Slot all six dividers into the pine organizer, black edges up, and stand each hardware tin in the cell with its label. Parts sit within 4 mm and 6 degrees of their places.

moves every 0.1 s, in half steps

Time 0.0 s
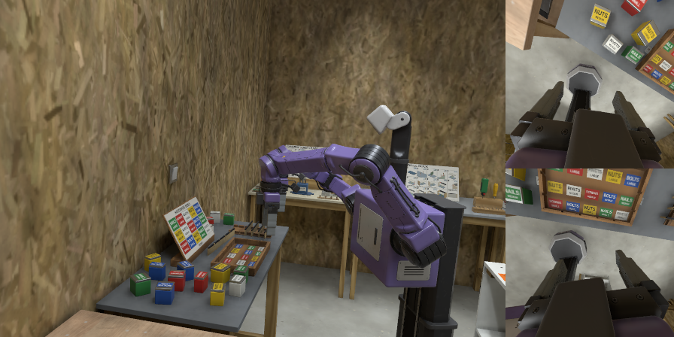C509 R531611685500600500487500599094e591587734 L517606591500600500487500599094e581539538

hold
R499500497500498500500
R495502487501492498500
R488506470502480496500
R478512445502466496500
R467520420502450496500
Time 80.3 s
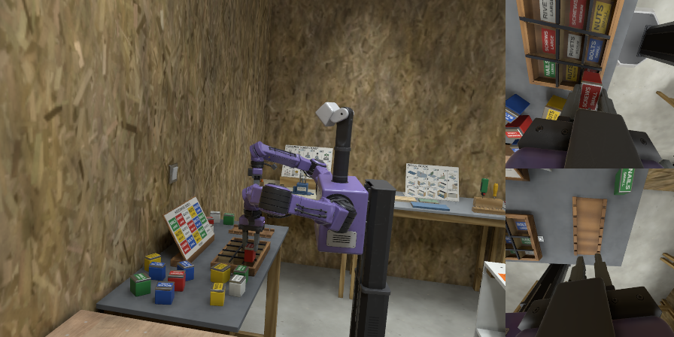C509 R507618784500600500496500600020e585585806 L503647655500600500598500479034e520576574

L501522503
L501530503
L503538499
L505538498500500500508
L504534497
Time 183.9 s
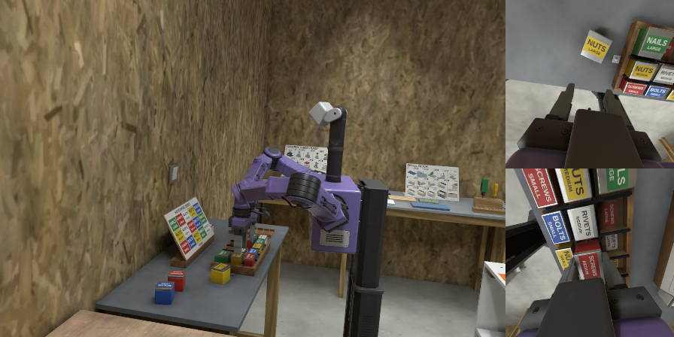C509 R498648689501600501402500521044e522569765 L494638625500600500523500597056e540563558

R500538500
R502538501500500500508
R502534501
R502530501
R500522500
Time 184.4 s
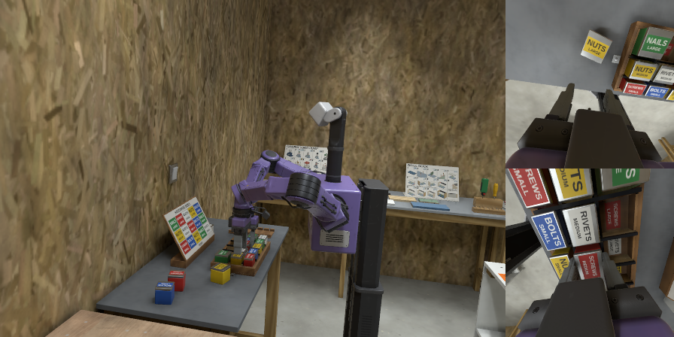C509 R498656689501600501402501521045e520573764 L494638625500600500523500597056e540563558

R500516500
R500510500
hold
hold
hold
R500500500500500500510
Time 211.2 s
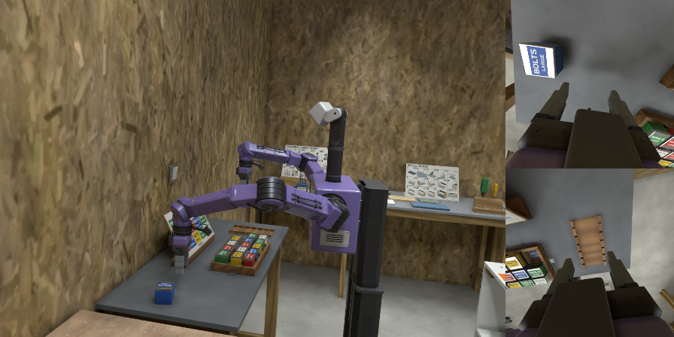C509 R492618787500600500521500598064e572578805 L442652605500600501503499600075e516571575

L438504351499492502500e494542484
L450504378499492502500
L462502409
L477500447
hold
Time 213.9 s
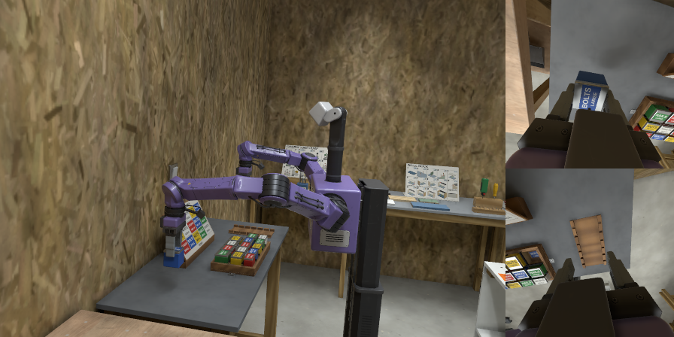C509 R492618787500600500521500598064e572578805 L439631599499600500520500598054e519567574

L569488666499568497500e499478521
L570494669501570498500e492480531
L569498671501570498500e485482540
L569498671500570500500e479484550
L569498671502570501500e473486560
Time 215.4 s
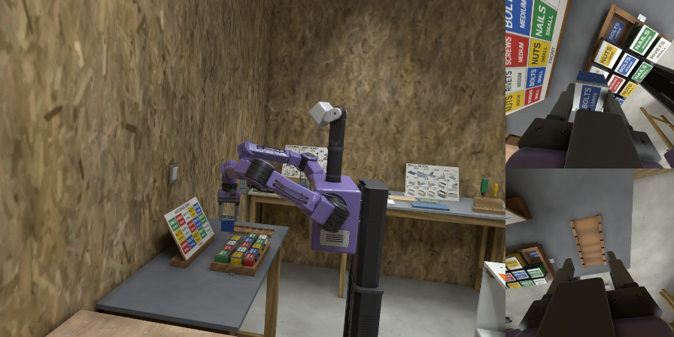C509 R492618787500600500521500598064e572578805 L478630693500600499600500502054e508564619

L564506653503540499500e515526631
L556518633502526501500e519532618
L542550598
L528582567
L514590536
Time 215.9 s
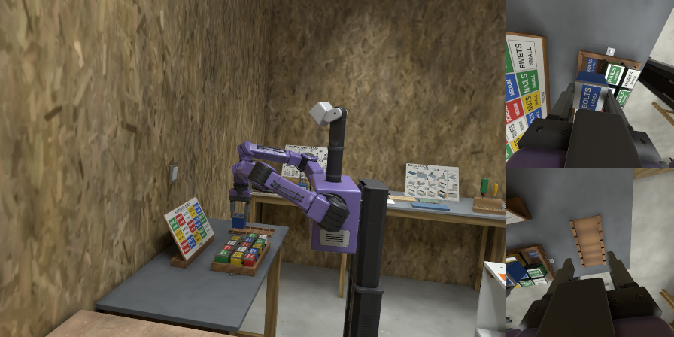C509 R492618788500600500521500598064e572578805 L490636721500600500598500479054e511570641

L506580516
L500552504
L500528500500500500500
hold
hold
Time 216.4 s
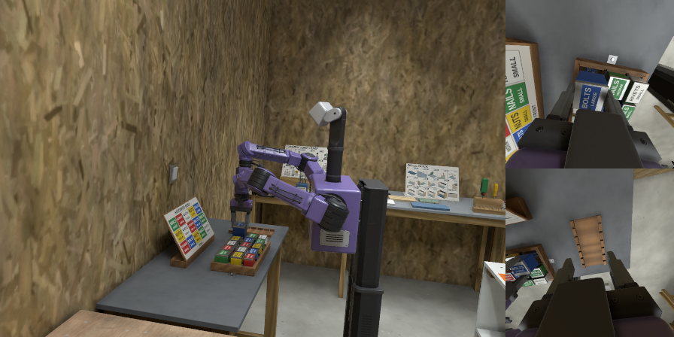C509 R492618787500600500521500598064e572578805 L490647724500600500598500479054e511575643

hold
hold
L500506500
L500512500501500498500
L499524502
L497532501
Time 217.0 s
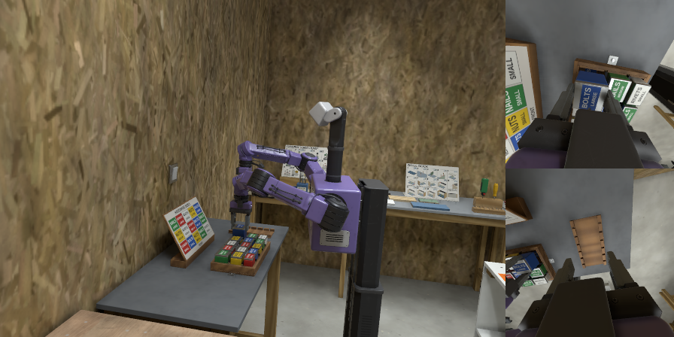C509 R492618787500600500521500598064e572578805 L490649724500600500598500479054e510576644

L497536501e494526504
L500538500500500500508
L501534498
L501530498
L501522498
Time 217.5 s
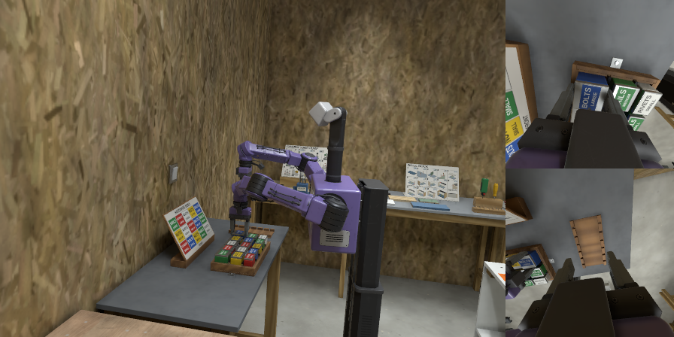C509 R492618787500600500521500598064e572578805 L490656724501600500598499479055e509581644

L500516500
hold
hold
hold
hold
L500500500500500500510
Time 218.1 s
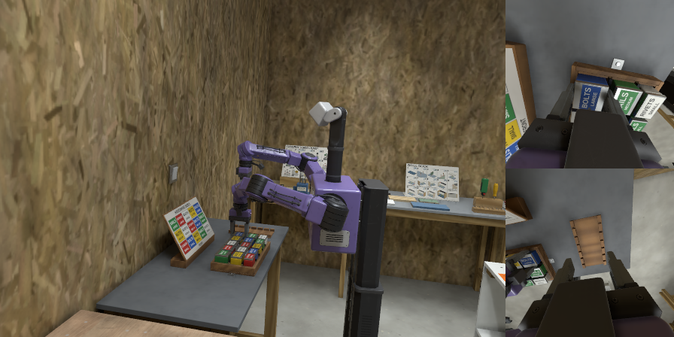C509 R492618787500600500521500598064e572578805 L490658724501600500598500479055e509582645

hold
hold
L504494500
L504484500
L504474500500500500492
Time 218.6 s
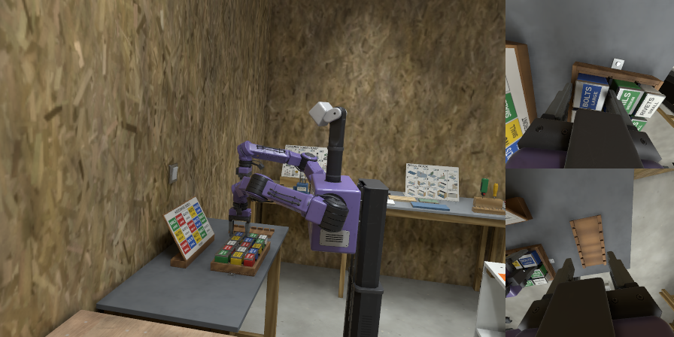C509 R492618787500600500521500598064e572578805 L490657724500600500598500479064e510581645

L503466499
L501460498
L502458496
L511462481
L525466461e490468455
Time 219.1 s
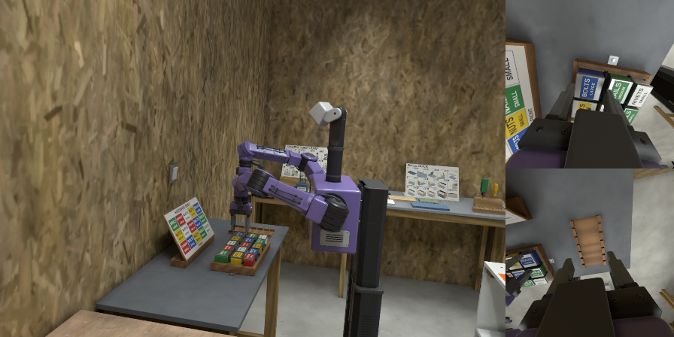C509 R492618787500600500521500598064e572578805 L491649723500600500598500479056e510577644

L544464432
L559458409498500499538
L573452389
L581448377e505430378
L585446372e515434372
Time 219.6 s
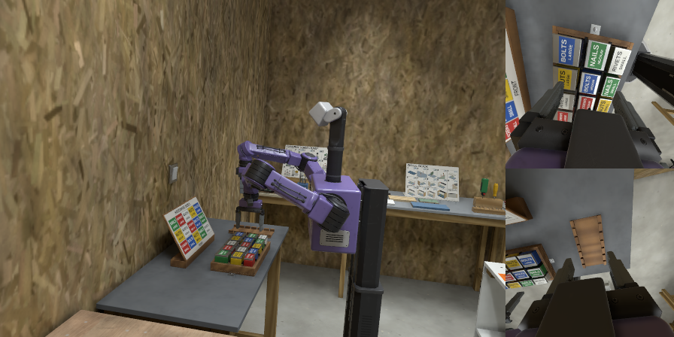C509 R492618787500600500521500598064e572578805 L503641704500600500598500479094e509565626

L586446371e522442371
L586446371e533448372
L586446371e543452372
L586446371498500499500e553460370
L585446372e562468370
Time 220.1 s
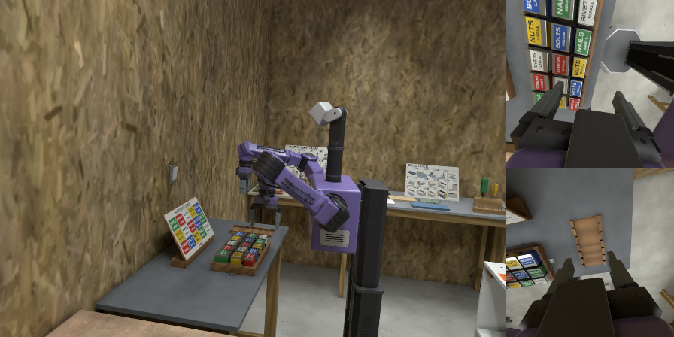C509 R492618787500600500521500598064e572578805 L517631682500600501598500479094e515555600

L581448377e567478374
L574452387e569488384
L559462409
L545472433
L528484460
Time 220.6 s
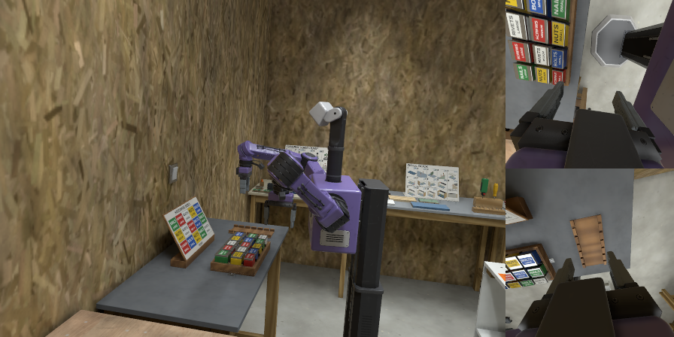C509 R492618787500600500521500598064e572578805 L531622660500600501598501479094e527552578

hold
hold
hold
hold
hold
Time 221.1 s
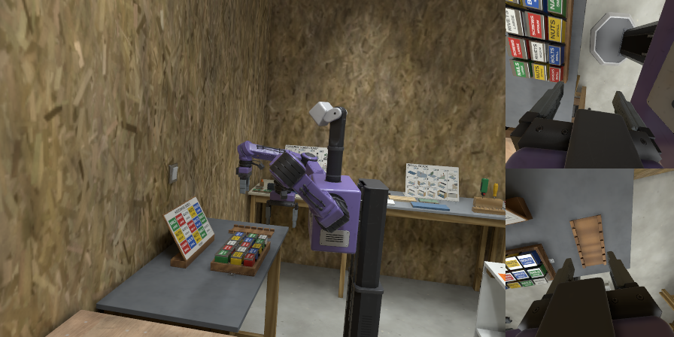C509 R492618787500600500521500598064e572578805 L532621659500600500598500479094e529552576

hold
hold
hold
hold
hold
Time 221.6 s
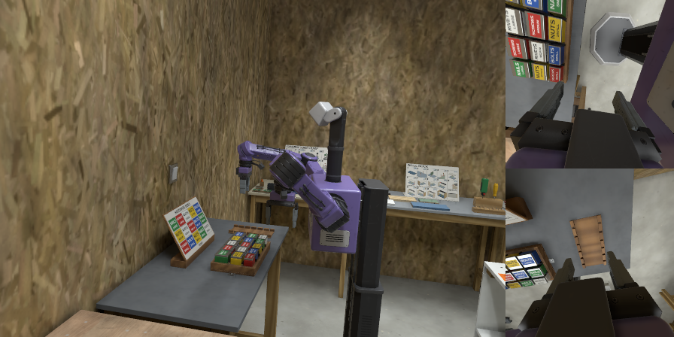C509 R492618787500600500521500598064e572578805 L532621659500600500598500479094e529552576

done
